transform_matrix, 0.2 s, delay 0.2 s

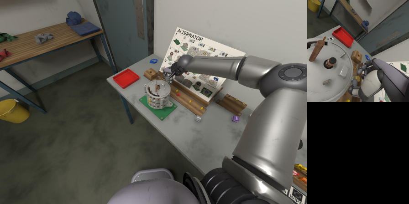R 592 -135 156, 0 -1 -100, 93 35 0, 10, tips 14 24 91, 14 55 92, 5 37 62, -8 34 55. Base. Head -6 54. Camera 123 -8 612, 58 -6 -81, -10 -100 0
matrix: -0.355 0.935 0.003 0.592 0.935 0.355 -0.005 -0.135 -0.006 0.001 -1.000 0.156; gripper: 0.010; thumb: 0.014 0.024 0.091; index: 0.014 0.055 0.092; middle: 0.005 0.037 0.062; ring: -0.008 0.034 0.055
base: 0.000 0.000 0.000
head: -0.098 0.949

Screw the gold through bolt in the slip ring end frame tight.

matrix: -0.915 0.403 -0.004 0.592 0.403 0.915 -0.011 -0.143 -0.001 -0.012 -1.000 0.156; gripper: 0.009; thumb: 0.014 0.023 0.091; middle: 0.005 0.036 0.062
